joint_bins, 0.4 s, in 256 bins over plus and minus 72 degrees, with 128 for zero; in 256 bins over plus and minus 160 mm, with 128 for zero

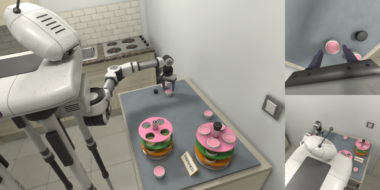R joints -75 92 91 75 88 89 135, 728 372 73, 0 0 -100, -71 71 0, 63. Torso joints 687. Base. Camera 363 -662 808, 13 81 -58, 97 -23 -11

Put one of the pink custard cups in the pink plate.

128 126 130 128 130 126 128 54 128 128 128 128
